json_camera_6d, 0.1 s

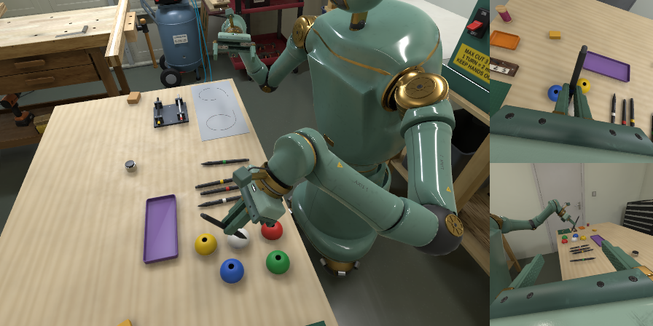R -34 -343 928, 3 75 -66, -100 -3 -9, 110. L -31 126 581, -61 69 40, -29 -66 69, 11. Camera 635, -4 -71 -70
{"right": {"position": [-0.034, -0.343, 0.928], "rotation": [0.085, -0.660, -0.747, -0.996, -0.031, -0.086], "gripper": 0.110}, "left": {"position": [-0.031, 0.126, 0.581], "rotation": [-0.737, -0.305, -0.603, -0.293, -0.660, 0.691], "gripper": 0.011}}

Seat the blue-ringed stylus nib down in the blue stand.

{"right": {"position": [-0.034, -0.343, 0.928], "rotation": [0.086, -0.660, -0.747, -0.996, -0.032, -0.086], "gripper": 0.110}, "left": {"position": [-0.030, 0.134, 0.570], "rotation": [-0.626, -0.417, -0.659, -0.294, -0.656, 0.695], "gripper": 0.000}}
